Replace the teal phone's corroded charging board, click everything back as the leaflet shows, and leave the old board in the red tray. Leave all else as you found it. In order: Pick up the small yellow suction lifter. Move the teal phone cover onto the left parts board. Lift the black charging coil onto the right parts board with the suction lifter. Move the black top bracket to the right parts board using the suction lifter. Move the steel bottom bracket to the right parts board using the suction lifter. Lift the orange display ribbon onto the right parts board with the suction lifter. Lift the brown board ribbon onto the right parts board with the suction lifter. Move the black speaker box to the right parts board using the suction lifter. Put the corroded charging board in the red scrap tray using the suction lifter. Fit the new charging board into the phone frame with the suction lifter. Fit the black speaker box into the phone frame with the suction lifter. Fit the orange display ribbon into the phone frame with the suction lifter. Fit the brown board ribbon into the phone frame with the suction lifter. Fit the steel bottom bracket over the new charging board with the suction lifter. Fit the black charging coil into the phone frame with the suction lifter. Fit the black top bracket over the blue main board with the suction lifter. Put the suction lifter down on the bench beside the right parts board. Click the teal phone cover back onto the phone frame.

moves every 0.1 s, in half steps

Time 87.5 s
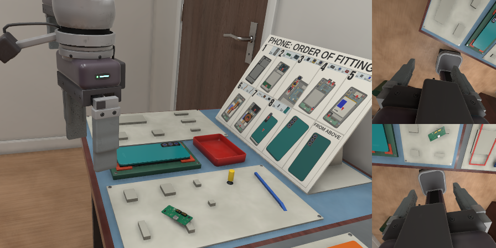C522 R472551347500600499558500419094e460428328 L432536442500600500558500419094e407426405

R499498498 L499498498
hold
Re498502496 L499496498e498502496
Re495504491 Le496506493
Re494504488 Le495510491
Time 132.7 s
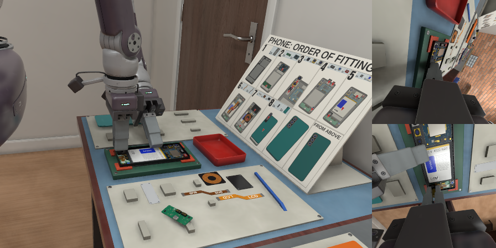C522 R473580408500600500535500406010e457459385 L493581416537559428527419448000e450483450

R500506500
R499504498
R499504498
R499506498500498500500
hold
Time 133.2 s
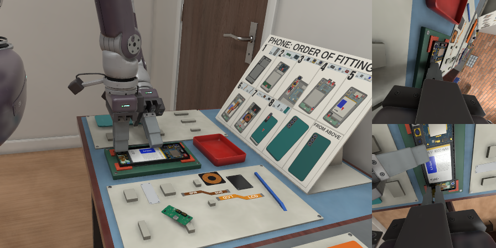C522 R473581408500600500536500407010e457459385 L493581416537559428526419448000e450483450

hold
R499498498
R499490498
R500480500
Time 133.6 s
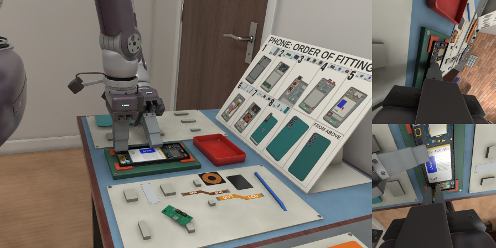C522 R473581408500600500536500407010e457459385 L493581416537559428527419448000e450483450

R500476500
R499482498
hold
hold
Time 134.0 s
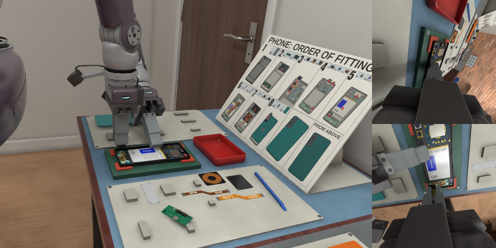C522 R473577407500600500536500407010e456456383 L493581416537559428527419448000e450483450

hold
hold
R515496481
R536494461
R560496450
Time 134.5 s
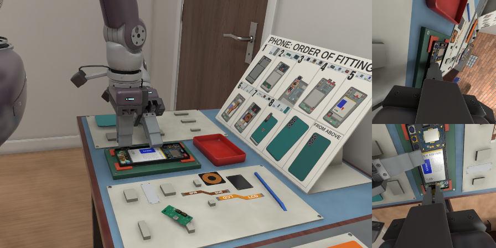C522 R477576404499600501536501407010e459456380 L493581416537559428526419448000e450483450

R578500445
R586506449
R588512453
R583518460498500496500
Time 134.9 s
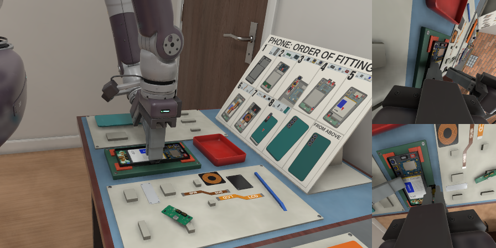C522 R494577393498600501536501407010e470458373 L493581416536559428527419448000e450483450

R570524467
R547524478
R524522490
R509518495
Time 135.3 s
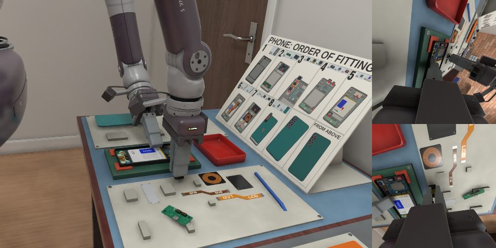C522 R505583388499600500536500407010e478464371 L493581416536559428527419448000e450483450

R502514499497500499500
R499508503489500496500
R497508504480500492500
R496508504475500490500
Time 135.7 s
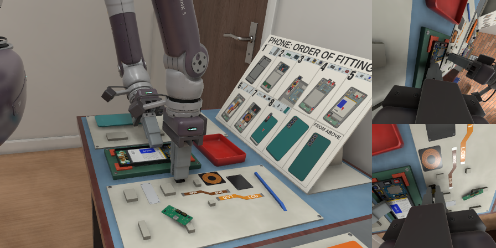C522 R506584388503600492536492407010e477465374 L493581416537559428526419448000e450483450

R496510504475500490500
R496510502475500490500
R496510500478500491500
R497510499487500496500
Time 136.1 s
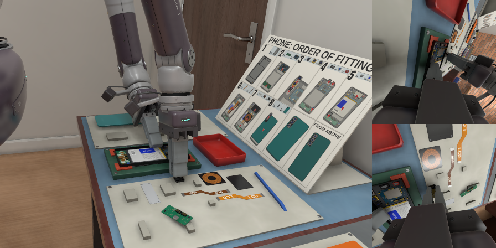C522 R505584389511596473534471411010e473469382 L493581416537559428526419448000e450483450

hold
hold
R499496498
R496484500
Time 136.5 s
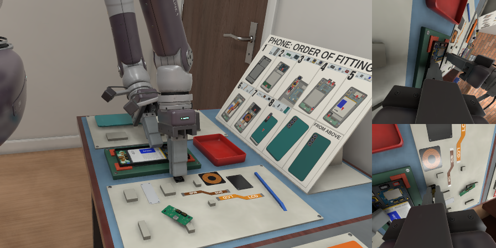C522 R505583389511595472534470411010e473469382 L493581416537559428526419448000e450483450

R485470505505500502500
R468464512508500503500
R441468521512500505500
R418476533517500507500
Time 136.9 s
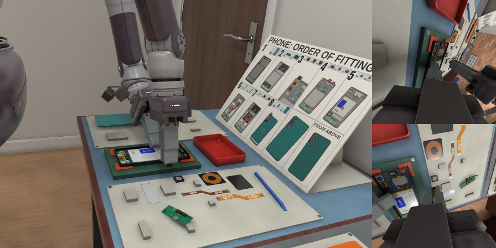C522 R498577392510597477535475410010e467461380 L493581416537559428527419448000e450483450

R409488542518500509500
R409500546519500511500
R421512547521500510500 L497506499
R435522544521502510500
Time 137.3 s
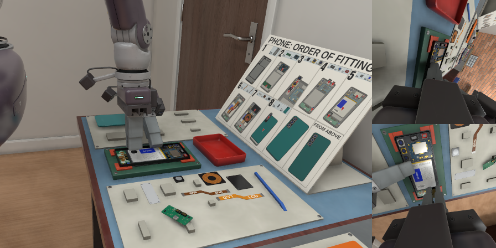C522 R480577402505599491536490407010e458457382 L493581416537559428526419448000e450483450

R456524533515500508500
R478520522512500505500
R490518512
R496516504
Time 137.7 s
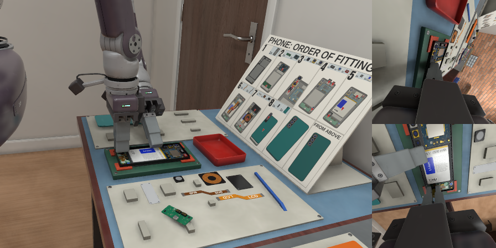C522 R474581407501600499536499407010e457460385 L493581416537559428526419448000e450483450

R498508501
hold
hold
R500498500501500502500
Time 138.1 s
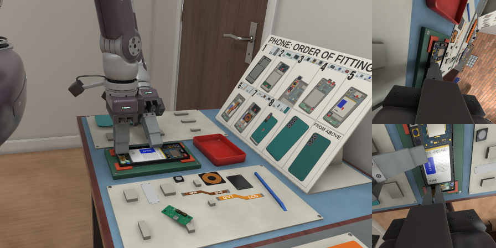C522 R473582407500600499536499407010e457460385 L493581416537559428526419448000e450483450

R500490500
R499480498
R499476498
R499482498
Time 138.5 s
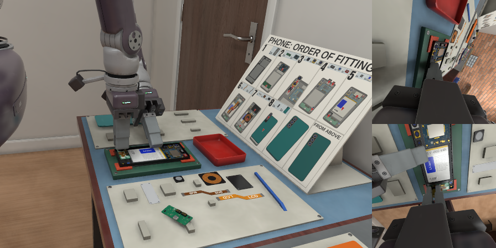C522 R473579407500600500536500407010e457458383 L493581416537559428526419448000e450483450

hold
hold
R498500501
L497504499
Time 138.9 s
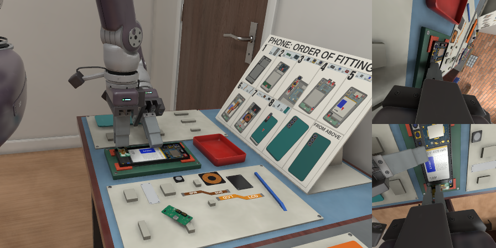C522 R473578407500600500536500407010e456457383 L493581416537559428526419448000e450483450

L497496499
R503498496 L496488500504500503500
R514490493502510499500 L489484510514500506500
R531484491504518498500 L483484524528502511500
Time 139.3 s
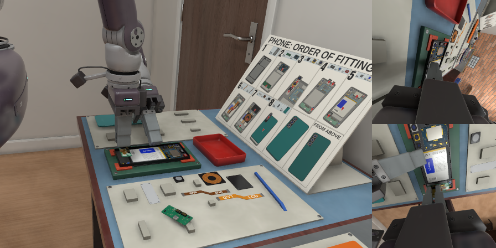C522 R475577407500600500533500406010e457457382 L492579418535563431528422444000e449479449

R558482500504522500500 L472484541534504514500
R583482514503522501500 L465486554534504514500
R591488525502522499500 L462490562534504514500
R591492534504524498500 L460492563533504517500
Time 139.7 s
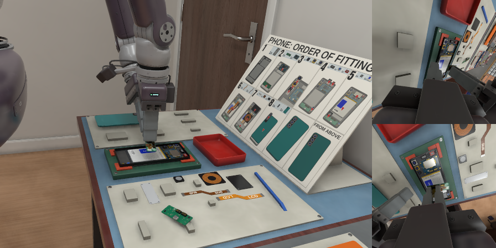C522 R491574409499600503517503401010e465458380 L485576429527581448534442426000e443467448

R589494538504524498500 L458494564533504517500
R587496539504522498500 L458496564535504516500
R586500542504522498500 L458498564535504516500
R585502544505522497500 L458500564535504516500
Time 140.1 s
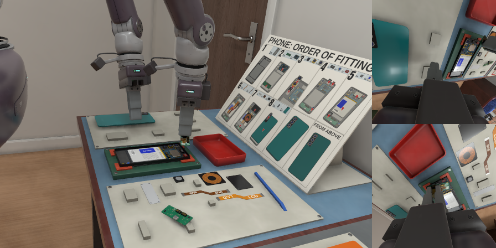C522 R511573418499600505499505400010e474466383 L476575443515594469538466414000e440459449

R581504544505522497500 L457502565535504516500
R573506542504522498500 L458502564535504516540
R554508531504522498500 L460506558532502515540
R535508520505522497500 L465508551527502513540
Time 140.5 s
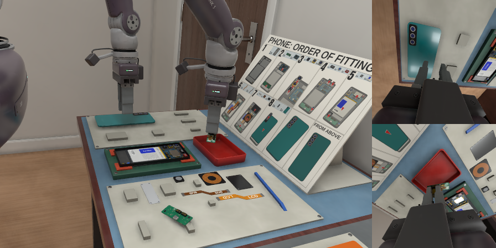C522 R526574427500600507482507402010e481478386 L467576457504600493538492408040e441455450

R516504510504514498500 L475510535517502507540
L485510519508500503538
L490506507503500501500
hold
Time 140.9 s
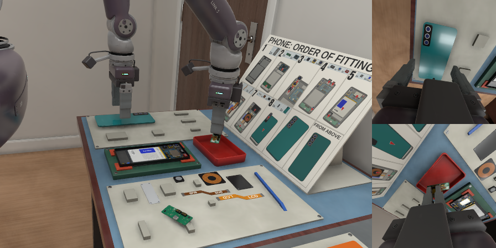C522 R528575428502600508476508403010e482479387 L464578462501600500538500407094e442456452

hold
hold
R502522495
R504542489
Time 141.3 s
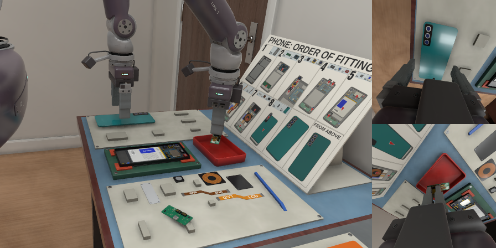C522 R529576428502600508476508403010e483481387 L463578462500600500538500407094e442456452

R504540491
R500526496
R499518498
R497514499504500498500 L499498498
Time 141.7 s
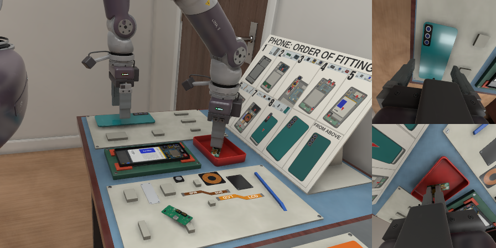C522 R529584427502600508476508403010e484486387 L464578462500600500538500407094e442456451

R496508497512500496500
R497506495522500495500
R496506493527500495500
R498504492524500494500
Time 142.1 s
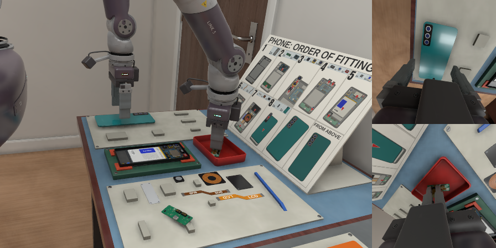C522 R529584427505597523477523406010e484482383 L464578462500600500538500407094e442456452

R498504492512500496500
R497504495
hold
hold
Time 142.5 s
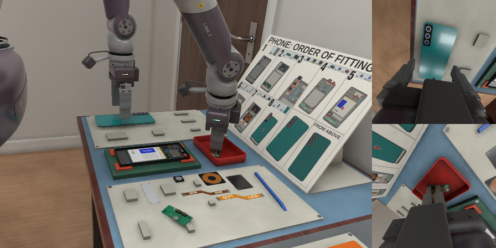C522 R529584426507596528478529407010e484481381 L464578462500600500538500407094e442456452

R496494497
R496484496
R495470491
R491462482500498500500 L497498499
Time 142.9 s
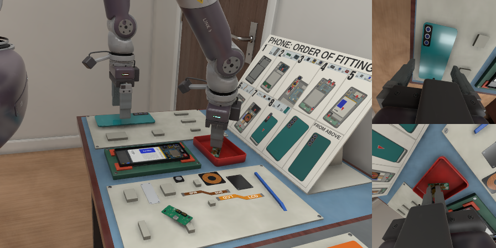C522 R529582426507596528477529407010e483478380 L464578462500600500538500407094e442456451

R481462463496486496500
R476464443491474491500
R470472432487468488500
R467482427487466488500
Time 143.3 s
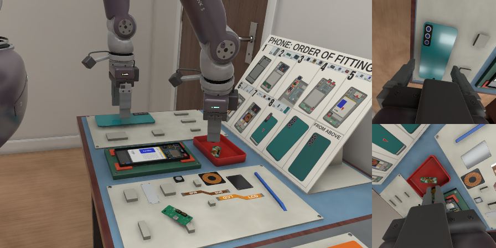C522 R524574415509597525495525403010e479467375 L464578462500600500538500407094e442456452

R466490425487466488500
R468494424487468488500
R468496424487468488500
R468498424487466488500
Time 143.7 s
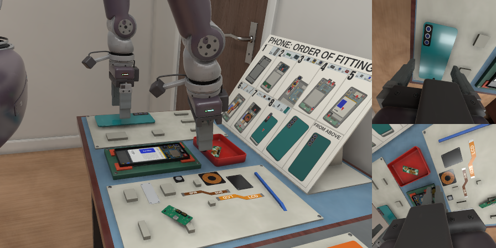C522 R518572399513597519521516404010e474460367 L464578462500600500538500407094e442456452

R466502425486466489500
R466504425485468488500
R468506424487468487500
R468508424487468488500e486490469 Le499500498
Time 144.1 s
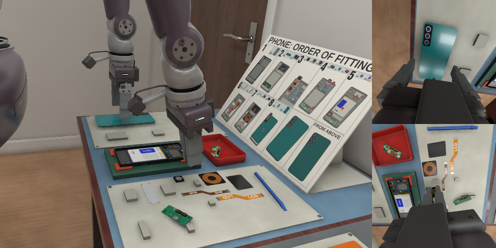C522 R512573385517597515543506410010e469456360 L464578462500600500538500407094e442456452

R468510424487468488500e481496467
R469512426487466488500 Le504500500
R468516429487466488500
R473516433487470488500
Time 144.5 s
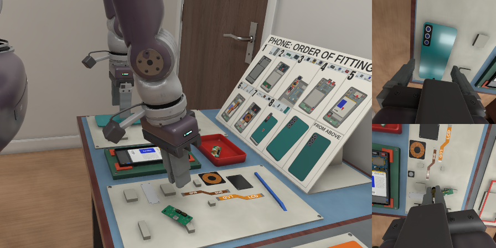C522 R505575369523597512564494423010e461458351 L464578462500600500538500407094e442456452

R478520448492482493500
R486520467
R492516484
R498510496497500499500
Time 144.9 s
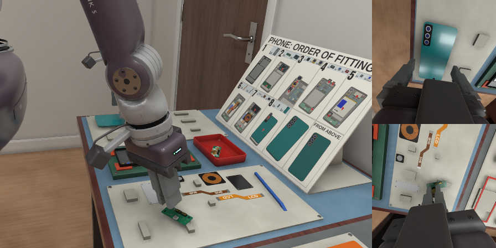C522 R502580360526596511572488431010e454463346 L464578462500600500538500407094e443456452

hold
hold
hold
hold
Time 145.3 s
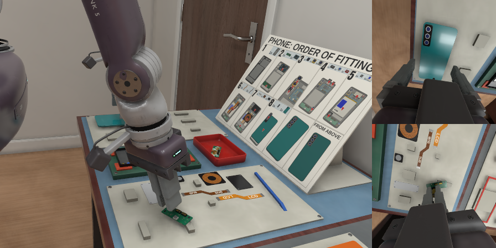C522 R502581360526596510572487432010e456463347 L464578462500600500538500407094e443456452

hold
hold
R501506502501500502500
R499512503
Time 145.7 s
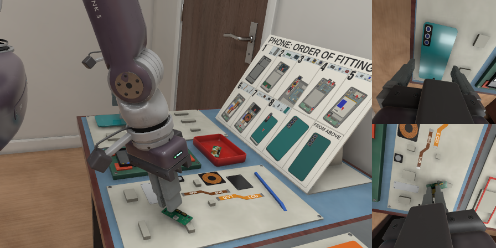C522 R502581360525596510572488431010e456464347 L464578462500600500538500407094e443456452

R499512503
R501508502
R500508500e510506502
R502510499500502500500
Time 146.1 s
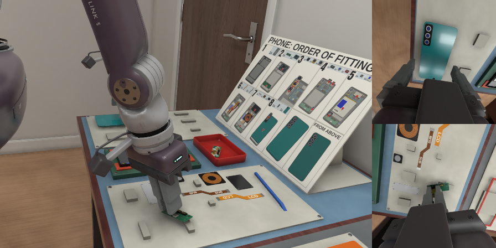C522 R502583361526596510572488431010e457466347 L463578462501600500538500407094e443456452

hold
hold
hold
hold
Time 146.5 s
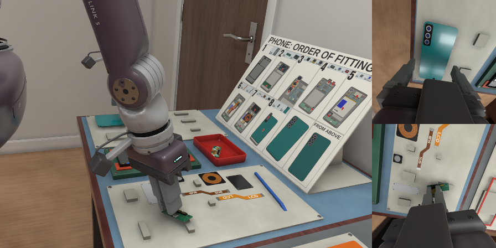C522 R502583361526596510571488431010e458465348 L463578462500600500538500407094e443456452

R499502498
R496496497
R494488496
R489484496
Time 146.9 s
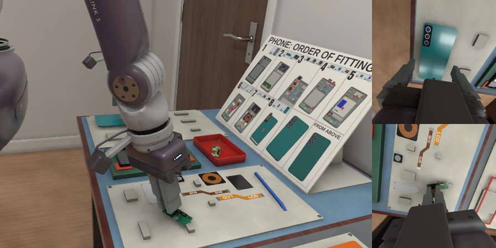C522 R502582361525596510571489431010e458464348 L464578462500600500538500407094e443456452

hold
hold
hold
hold
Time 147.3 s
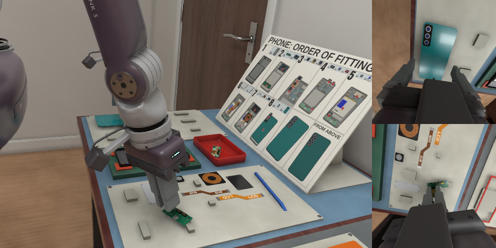C522 R501581360525596510571489431010e457463347 L464578462500600500538500407094e443456452

hold
hold
R500504500504506498500
R501510502505512497500
R501508502
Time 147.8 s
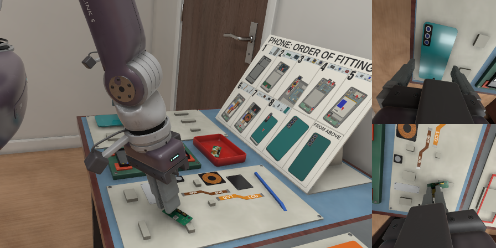C522 R501582361526596511568489428010e456465347 L464578462500600500538500407094e443456452

R501506502
R501506502500502500500
R500506500
hold
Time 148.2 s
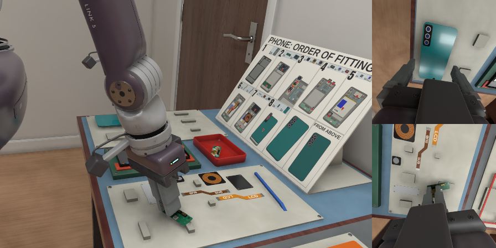C522 R502584361527596510567489426010e456466347 L464578462500600500538500407094e443456452

hold
hold
R499492498
R498480501
